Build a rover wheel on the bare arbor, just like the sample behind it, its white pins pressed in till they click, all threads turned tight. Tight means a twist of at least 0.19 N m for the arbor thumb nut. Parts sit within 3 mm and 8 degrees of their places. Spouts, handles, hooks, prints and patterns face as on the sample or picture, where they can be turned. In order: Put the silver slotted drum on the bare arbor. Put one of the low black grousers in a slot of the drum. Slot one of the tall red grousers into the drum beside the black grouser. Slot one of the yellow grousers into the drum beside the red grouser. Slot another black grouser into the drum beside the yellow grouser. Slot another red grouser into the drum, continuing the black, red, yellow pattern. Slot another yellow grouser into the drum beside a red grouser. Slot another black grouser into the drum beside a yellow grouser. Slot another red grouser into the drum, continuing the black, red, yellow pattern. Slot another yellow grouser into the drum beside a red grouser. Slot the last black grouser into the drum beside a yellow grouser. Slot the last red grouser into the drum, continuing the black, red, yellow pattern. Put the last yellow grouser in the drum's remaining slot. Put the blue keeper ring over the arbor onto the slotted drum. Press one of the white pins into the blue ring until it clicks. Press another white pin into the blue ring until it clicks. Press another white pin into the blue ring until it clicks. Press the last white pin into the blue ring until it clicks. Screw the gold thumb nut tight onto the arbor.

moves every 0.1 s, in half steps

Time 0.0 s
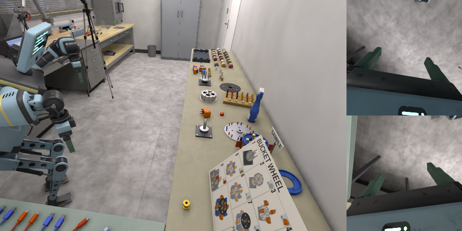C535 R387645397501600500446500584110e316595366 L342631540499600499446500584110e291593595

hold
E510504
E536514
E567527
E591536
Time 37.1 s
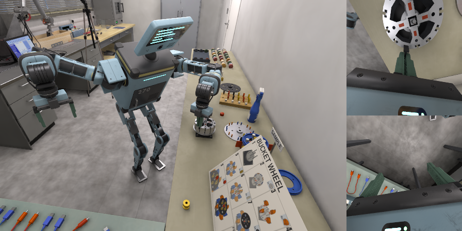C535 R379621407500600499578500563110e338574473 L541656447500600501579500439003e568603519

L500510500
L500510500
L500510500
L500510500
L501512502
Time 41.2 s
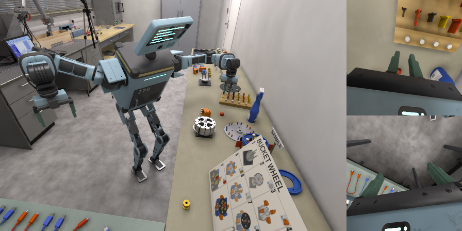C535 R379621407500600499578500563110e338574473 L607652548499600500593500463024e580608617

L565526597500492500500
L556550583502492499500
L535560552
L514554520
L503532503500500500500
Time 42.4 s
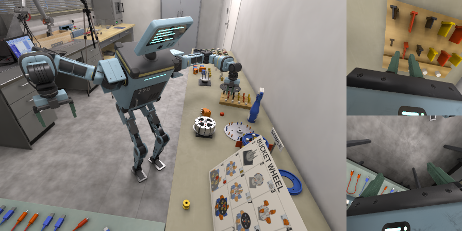C535 R379621407500600499578500563110e338574473 L617665563500600500595500467024e574610627

hold
hold
L500512500
L500526500
L500530500500498500500
L498526501
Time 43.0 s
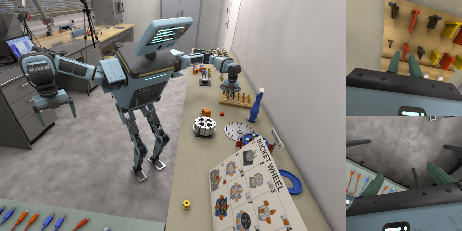C535 R379621407500600499578500563110e338574473 L617670563500600500595500468024e574610627

L498516501
hold
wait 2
L500500500500500500476
hold
hold
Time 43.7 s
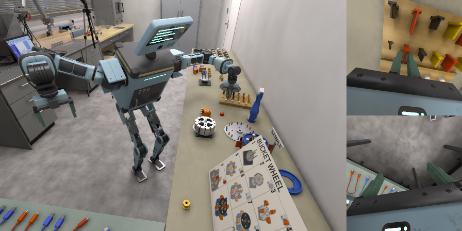C535 R379621407500600499578500563110e338574473 L617671563500600500595500468008e574610627

hold
hold
hold
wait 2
L500472500
L499440498
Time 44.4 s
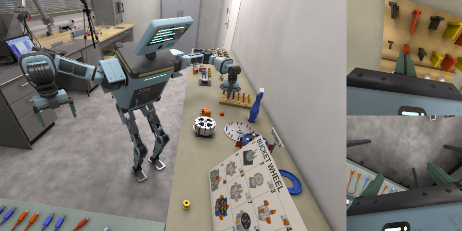C535 R379621407500600499578500563110e338574473 L617669563500600500595500468003e574610627

L491410486
L482396468
L465414436500498500500
L448446406501496502500
Re500502500 L440476389501494502500e542484429
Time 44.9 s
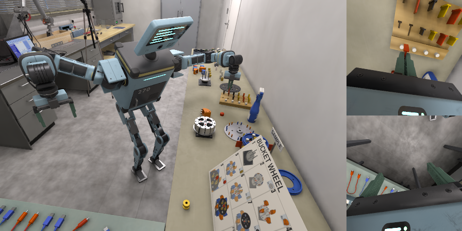C535 R379621407500600499578500563110e338574473 L610647550500600500595500470003e580608619

L436494385500494500500e539480421
L436498385499494498500e535480417
L434502383498496501500
L434500383498496501500
L434500383498494501500
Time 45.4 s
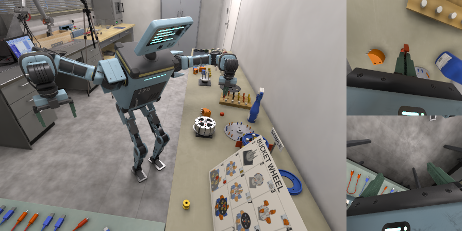C535 R379621407500600499578500563110e338574473 L592646518500600501597500475003e589603594

L434500383498494501500e511480387
L434500383500496500500
L436500384500496500500
L436502384498494501500
L434500383497494500500e474488381
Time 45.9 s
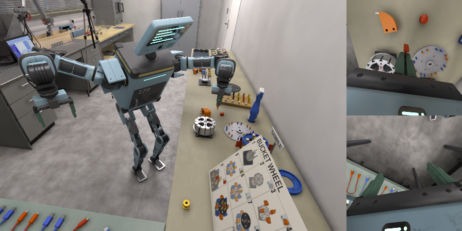C535 R379621406500600499578500563110e338574473 L574646486499600501598501480003e589599561

L436498384499496498500e464486382
L436498384499496498500e454492382
L436502384498494501500e444494385
L437504386498494501500
L442510395
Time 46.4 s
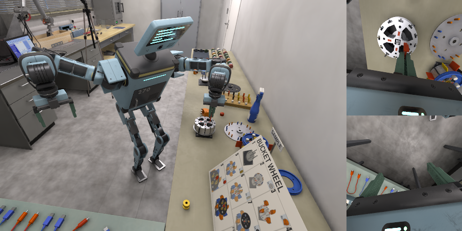C535 R379621406500600499578500563110e338574473 L557646454499600501599501485003e575597529

L458524424499498498500
L476534455
L492524481
L499510496
hold
